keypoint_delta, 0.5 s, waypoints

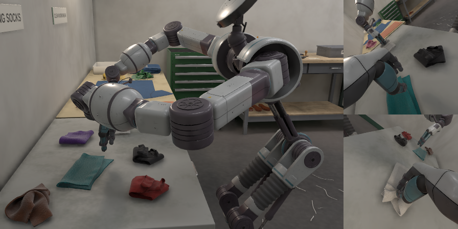R -292 557 1685, 1 100 2, 13 2 -99, 1, tips 23 49 152, 31 72 154, 6 70 153. L -257 502 1200, 1 100 0, -12 0 -99, 45, tips 21 -26 153, 30 -90 155, 6 -91 155. Base. Camera 1394, 0 30 95, 100 -1 0

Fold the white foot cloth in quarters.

R500506506499501491498501500t500510497i499491497m500497499 L500500500501500504500500495t500500500 B500500500
